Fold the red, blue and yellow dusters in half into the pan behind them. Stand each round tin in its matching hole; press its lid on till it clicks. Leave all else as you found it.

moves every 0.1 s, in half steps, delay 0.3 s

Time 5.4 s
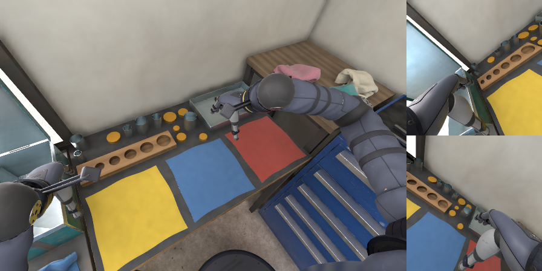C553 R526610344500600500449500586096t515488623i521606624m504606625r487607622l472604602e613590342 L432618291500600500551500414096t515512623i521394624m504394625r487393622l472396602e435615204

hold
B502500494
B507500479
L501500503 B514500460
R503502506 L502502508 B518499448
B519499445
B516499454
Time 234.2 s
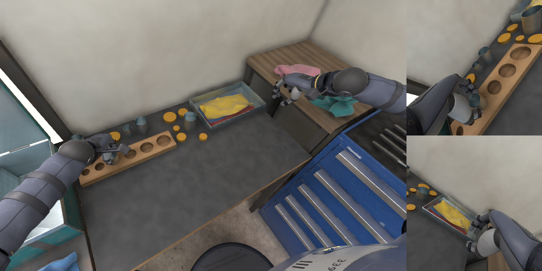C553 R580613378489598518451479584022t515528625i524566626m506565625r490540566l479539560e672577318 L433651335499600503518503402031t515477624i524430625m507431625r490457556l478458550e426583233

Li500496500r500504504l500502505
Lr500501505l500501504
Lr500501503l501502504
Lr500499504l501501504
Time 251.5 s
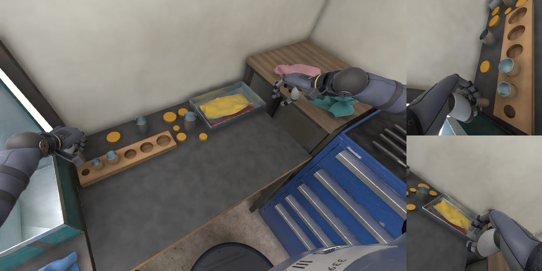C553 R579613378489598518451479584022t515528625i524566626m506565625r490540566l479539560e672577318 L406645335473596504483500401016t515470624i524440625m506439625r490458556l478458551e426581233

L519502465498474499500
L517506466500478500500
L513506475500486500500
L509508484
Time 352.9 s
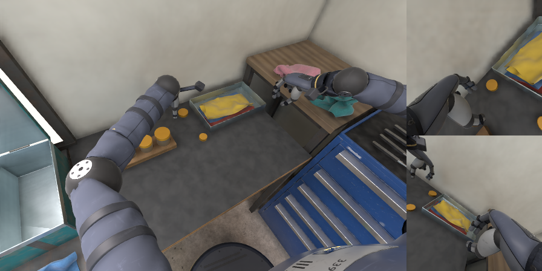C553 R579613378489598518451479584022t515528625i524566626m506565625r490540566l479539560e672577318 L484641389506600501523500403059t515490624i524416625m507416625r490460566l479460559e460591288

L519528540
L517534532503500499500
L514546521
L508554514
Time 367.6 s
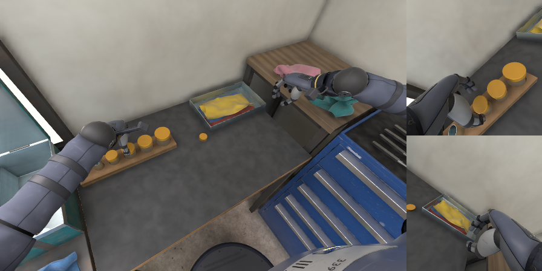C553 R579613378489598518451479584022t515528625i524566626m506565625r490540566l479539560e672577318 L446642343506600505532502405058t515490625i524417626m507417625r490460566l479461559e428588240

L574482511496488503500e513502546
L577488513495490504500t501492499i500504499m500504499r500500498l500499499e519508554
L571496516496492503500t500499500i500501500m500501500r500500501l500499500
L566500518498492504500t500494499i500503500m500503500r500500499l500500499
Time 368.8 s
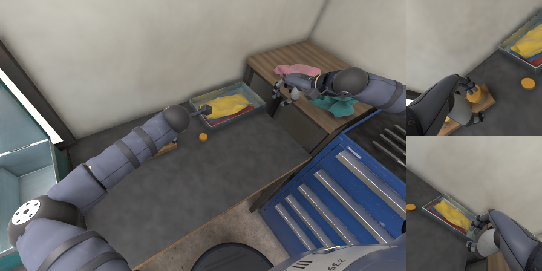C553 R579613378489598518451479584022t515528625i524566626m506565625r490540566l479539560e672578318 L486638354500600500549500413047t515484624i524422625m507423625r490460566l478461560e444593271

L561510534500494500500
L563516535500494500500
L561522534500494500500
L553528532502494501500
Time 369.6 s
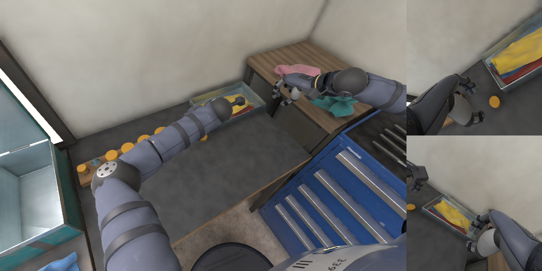C553 R580613378489598518451479584022t515528625i524566626m506565625r490540566l479539560e672577318 L511646368499600500557500418047t515484624i524422625m507423625r490460566l478461560e467598290

L505556503e514520496
L502544501
L501528498
L498514499
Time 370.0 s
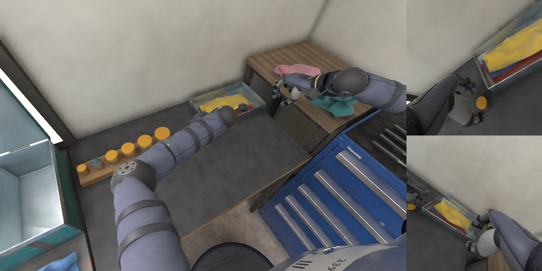C553 R580612378489598518451479584022t515528625i524566626m506565625r490540566l479539560e672577318 L514659370499600500558500419047t515484624i524422625m507423625r490460566l478461560e473603291

L498504499
hold
L500500500
hold
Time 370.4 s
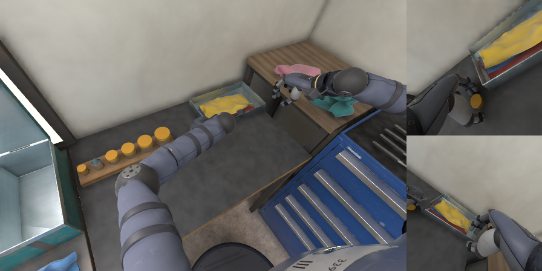C553 R580613378489598518451479584022t515528625i524566626m506565625r490540566l479539560e672577318 L514662370499600500558500419047t515484624i524422625m507423625r490460566l478461560e473605290

Lt500495500i500505500m500504500
hold
Lt500495500i500505500m500504500
Lt500496500i500505500m500504500
Lt500496500i500505500m500504500
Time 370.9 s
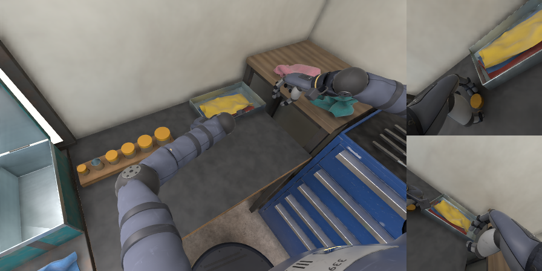C553 R580613378489598518451479584022t515528625i524566626m506565625r490540566l479539560e672577318 L514662370499600500558500419040t515481624i524426625m506425625r490460566l478461560e473605290

Li500505500m500504500
Lt500496500i500505500m500504500
Lt500501500i500499500m500504500
Li500499500m500504500
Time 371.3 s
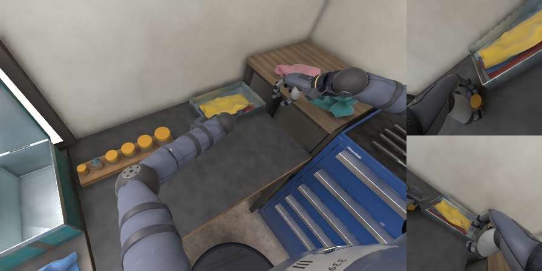C553 R580613378489598518451479584022t515528625i524566626m506565625r490540566l479539560e672577318 L514662370499600500558500419031t515477624i524431625m506430625r490460566l478461560e473605290

Lt500496499i500503499m500501500
Lt501487498i499507499m500503499r500500498l500500498
Lt501486498i499507499r500500497l501500497
Lt500489498
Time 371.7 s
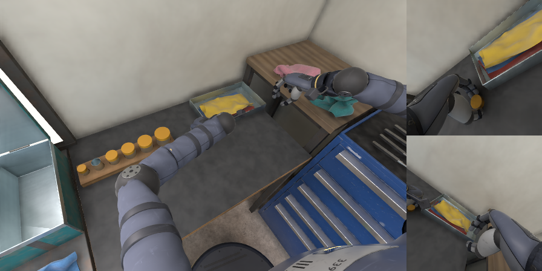C553 R580613378489598518451479584022t515528625i524566626m506565625r490540566l479539560e672577318 L514662370499600500558500419031t515478624i524431625m506433625r490460566l478461560e473605290

Lt500488497i499507498m500504498r500500497l501499497
Lt501487497i499508498m499506498r500500497
Ll500500498
Lr500500497l500500498
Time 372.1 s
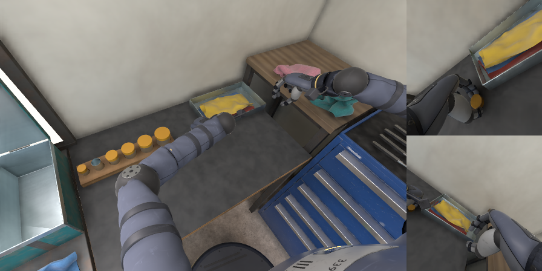C553 R580613378489598518451479584022t515528625i524566626m506565625r490540566l479539560e672577318 L514662370499600500558500419028t515475624i524433625m507433625r490460562l479460556e473605290

Lm500505498l500500498
hold
L500496500r500499498l500499498
L500486500
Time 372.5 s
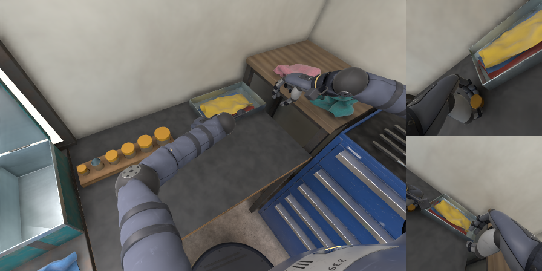C553 R580613378489598518451479584022t515528625i524566626m506565625r490540566l479539560e672577318 L514662370499600500558500419027t515475624i524433625m506433625r490460559l479460554e473605290

L500472500
L498460499r499499499l500499499
L492452493
L481448485500502500500
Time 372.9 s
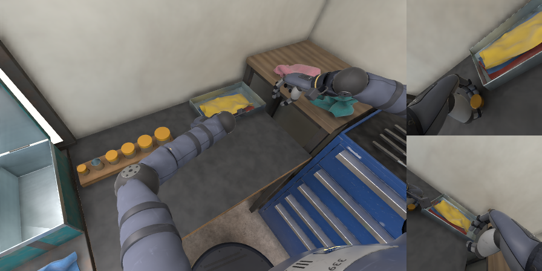C553 R580613378489598518451479584022t515528625i524566626m506565625r490540566l479539560e672577318 L514659370500600500558500419027t515475624i524433625m506433625r490459557l478459552e473604290

L465450476500504500500r500499499e451474485
L449456468500506500500t501486496i499508498
L442466464498508499500r500499499
L441474466498508499500
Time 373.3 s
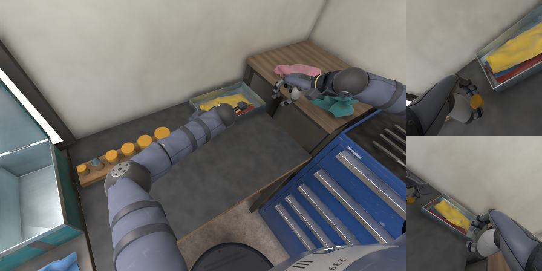C553 R580613378489598518451479584022t515528625i524566626m506565625r490540566l479539560e672577318 L509647366499600500556501417027t515475624i524433625m506433625r490458556l478458551e466599289

L443480466500506500500t501487497
L443486466500504500500
L442488468498504499500e450484454
L438488471498506499500e451480452
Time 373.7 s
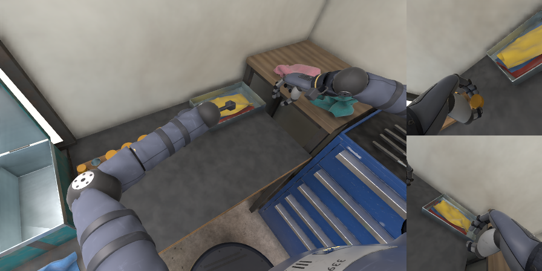C553 R579613378489598518451479584022t515528625i524566626m506565625r490540566l479539560e672578318 L497642359499600500552501415027t515475624i524433625m506433625r490457556l478458551e453596280

L435490469500506500500e452484446
L435492469500504500500e456488444
L435494469500504500500e460488444
L437496470500504500500e465488444
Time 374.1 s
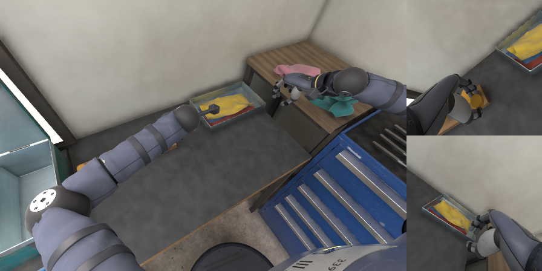C553 R579613378489598518451479584022t515528625i524566626m506565625r490540566l479539560e672577318 L482640351500600500549500413027t515475624i524433625m506433625r490457556l478458551e442593269

L437498470500504500500e467486443
L436500472500506500500
L435502473500506500500
L435500473500506500500
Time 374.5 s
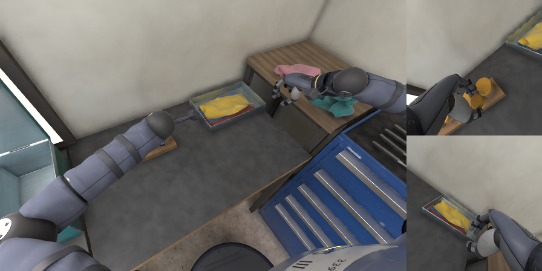C553 R579612378489598518451479584022t515528625i524566626m506565625r490540566l479539560e672577318 L470639346500600500546500411027t515475624i524433625m506433625r490457556l478458551e434590257

L435502473500504500500
L434504475500504500500
L434504475503506499500
L434502475
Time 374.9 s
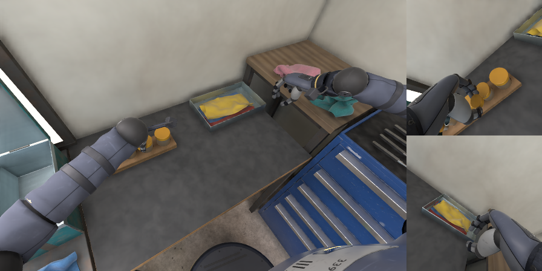C553 R579613378489598518451479584022t515528625i524566626m506565625r490540566l479539560e672577318 L456639340500600500542500409027t515475624i524433625m506433625r490457556l478458551e429588245

L433504477500504500500
L435506478
L435508480
L434510480502500501500t502487497
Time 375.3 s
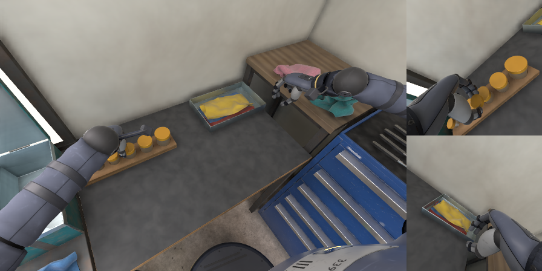C553 R579613378489598518451479584022t515528625i524566626m506565625r490540566l479539560e672577318 L441640335500600501539501408027t515475624i524433625m506433625r490457556l478458551e426585234

L437514481e496486475
L447518485
L463518489
L479516493
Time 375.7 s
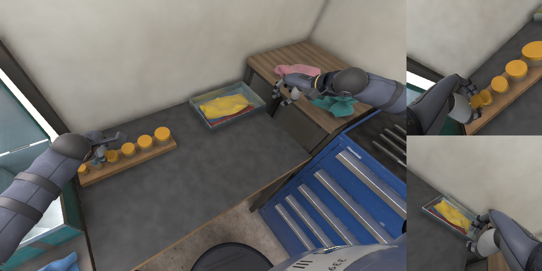C553 R579613378489598518451479584022t515528625i524566626m506565625r490540566l479539560e672577318 L427642330500600502539502408027t515475624i524433625m506433625r490457556l478458551e425583228

L492510498
L498506499
hold
hold
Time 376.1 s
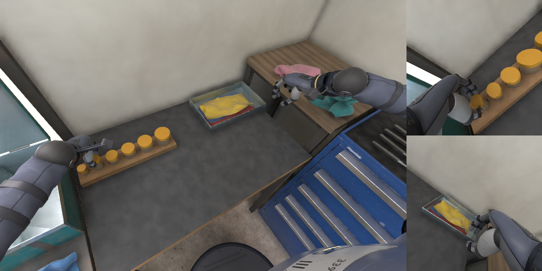C553 R579613378489598518451479584022t515528625i524566626m506565625r490540566l479539560e672577318 L422646329500600502539502408027t515475624i524433625m506433625r490457556l478458551e425582226

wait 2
L499500502502500496500
L499500502503500495500
L497504501
L500506500499500497500
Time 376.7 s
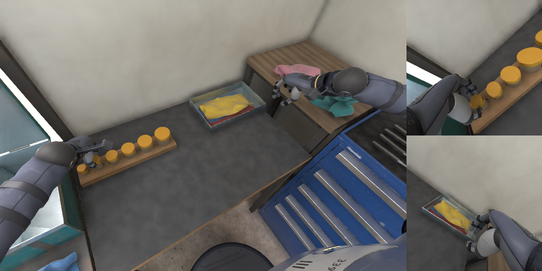C553 R579613378489598518451479584022t515528625i524566626m506565625r490540566l479539560e672577318 L422646329500600502539502408027t515475624i524433625m506433625r490457556l478458551e425583226

L500508500
L500508500
L500510500
L500510500
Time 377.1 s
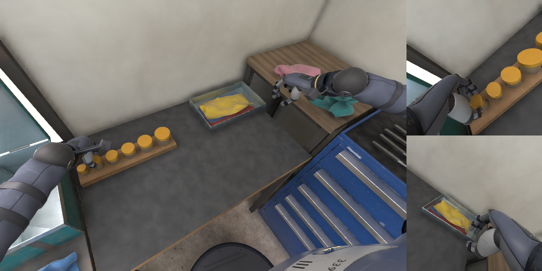C553 R579613378489598518451479584022t515528625i524566626m506565625r490540566l479539560e672577318 L421647329503600502539501408027t515475624i524433625m506433625r490457556l478458551e425583226

L500508500
L501506498
L501504498
hold
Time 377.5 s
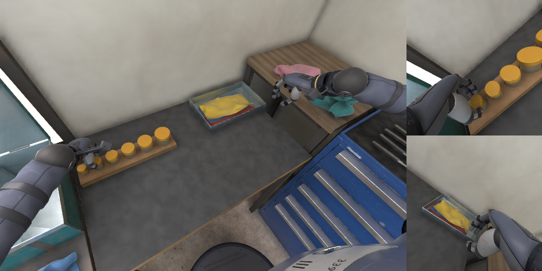C553 R579613378489598518451479584022t515528625i524566626m506565625r490540566l479539560e672577318 L421649329503600502539501408027t515475624i524433625m506433625r490457556l478458551e426584227

hold
L500502500t501484496i499510497m500506498
L500504500t502476493i498514496m500510497
L500504500
L500506500i498515496
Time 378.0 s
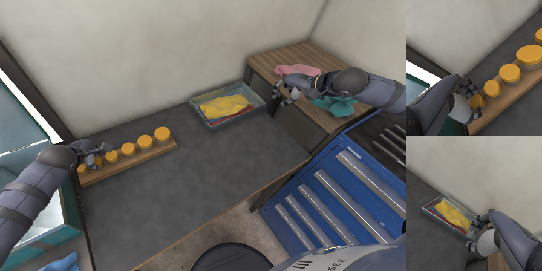C553 R579613378489598518451479584022t515528625i524566626m506565625r490540566l479539560e672577318 L421650329503600502539501408027t515475624i524433625m506433625r490457556l478458551e426584227

L500510500t502472491i498516495m500511496
L500512500t503469489i498518494m499513495
L500514500t504466487i498519493m499514494
L500516500
L498516499
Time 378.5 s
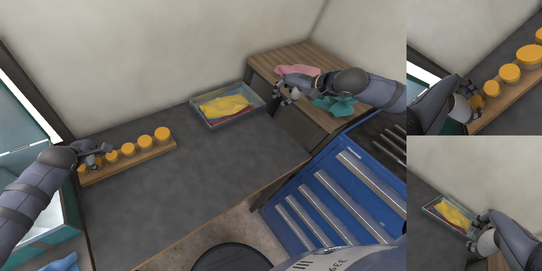C553 R580612378489598518451479584022t515528625i524566626m506565625r490540566l479539560e672577318 L421650329503600503539502408026t515475624i523434625m506434625r490457556l478458551e426584227

L498518499i497518494
hold
hold
hold
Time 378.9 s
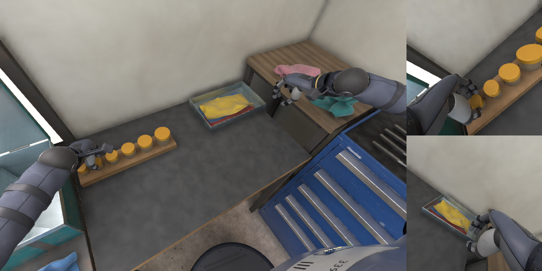C553 R580612378489598518451479584022t515528625i524566626m506565625r490540566l479539560e672577318 L421651329503600503539502408025t514475624i525434625m506435624r490457556l478458551e426585227

L501512498
L501510498
L498506499
L498500499
L500496500
L500492500
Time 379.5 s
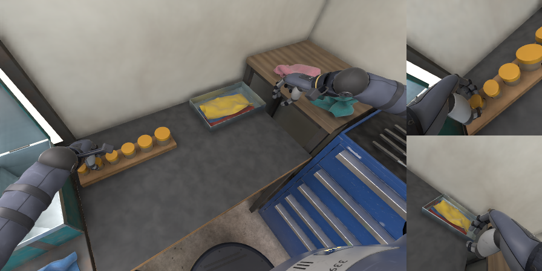C553 R580613378489598518451479584022t515528625i524566626m506565625r490540566l479539560e672577318 L421651329503600503539502408025t514475624i524434625m506434624r490457556l478458551e426584227

L500488500t506466487i497519493m500513495
L501486498
L501486498
L500488500
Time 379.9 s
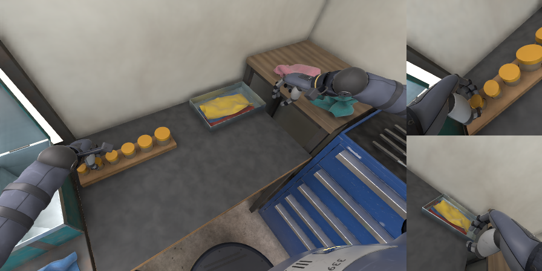C553 R579613378489598518451479584022t515528625i524566626m506565625r490540566l479539560e672577318 L421650329503600502539501408025t514475624i524434625m506434624r490457556l478458551e426584227

L500490500
L500492500
hold
hold
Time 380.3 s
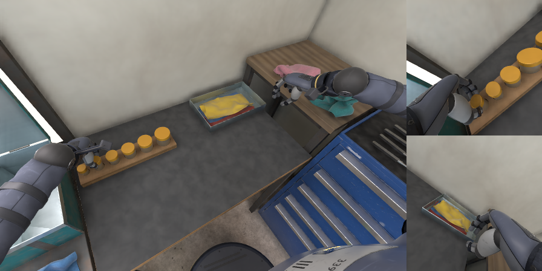C553 R579613378489598518451479584022t515528625i524566626m506565625r490540566l479539560e672577318 L421647329503600502539501408025t516475624i525434625m506435624r490457556l478458551e425583226

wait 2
L499502502503500499500
L502504501
L500506500
L500508500
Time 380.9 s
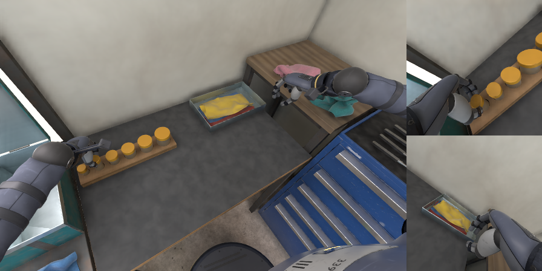C553 R579613378489598518451479584022t515528625i524566626m506565625r490540566l479539560e672577318 L421646329503600503539501408025t516475624i525434625m506435624r490457556l478458551e425583226

L500512500
L501512498
L501510498
L500508500
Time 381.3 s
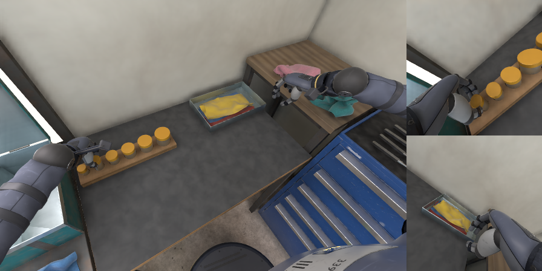C553 R579613378489598518451479584022t515528625i524566626m506565625r490540566l479539560e672577318 L421648329503600504539502408025t516475624i525434625m506435624r490457556l478458551e426584226

L500506500
L500504500
hold
hold
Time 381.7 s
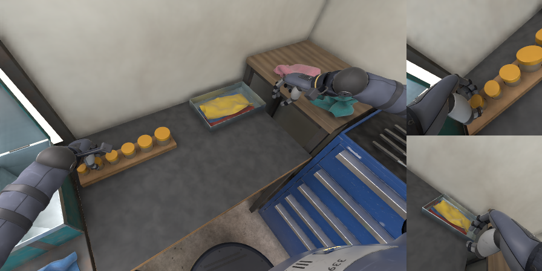C553 R579613378489598518451479584022t515528625i524566626m506565625r490540566l479539560e672577318 L421650329503600504539502408025t516475624i525434625m506435624r490457556l478458551e426584226

hold
Lt501482495i498510497m500506498
Lt501500500i500501500m500501500
Lt500501500i500499500m500499500
Lt500502500i500497500m500497500
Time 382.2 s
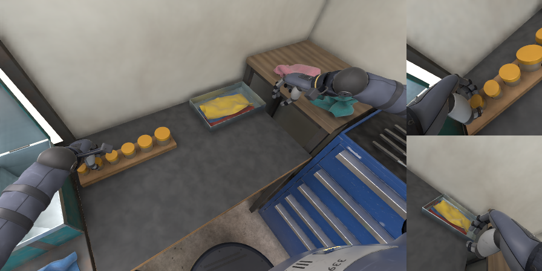C553 R579613378489598518451479584022t515528625i524566626m506565625r490540566l479539560e672577318 L421651329503600504539502408026t516475624i525434625m506435624r490457556l478458551e426584226

Lt500502500i500496500m500496500
Lt500507500i500492500m500492500r500501502l500501501
Lt499508500i500492500m500492501r500503503l501502505
Lt499505500i499494500r500502506l500501503
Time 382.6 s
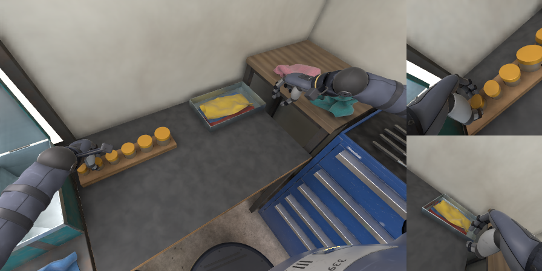C553 R579613378489598518451479584022t515528625i524566626m506565625r490540566l479539560e672577318 L421651329503600504539502408031t516478624i525431625m506432625r490457556l478458551e426584226

Lm500497500r500501504l501502504
Lt500499500r500500503l501502503
Lt500499500r500500502
Lr500500502l500500502
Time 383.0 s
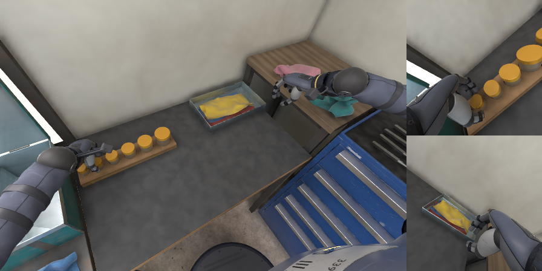C553 R579613378489598518451479584022t515528625i524566626m506565625r490540566l479539560e672577318 L421651329503600504539502408046t515485625i524423625m506424625r490460560l478460555e426584226

L500496500r500500502
L500488500r500500502l500500501
L500476500r500500502l500500502
L503464499
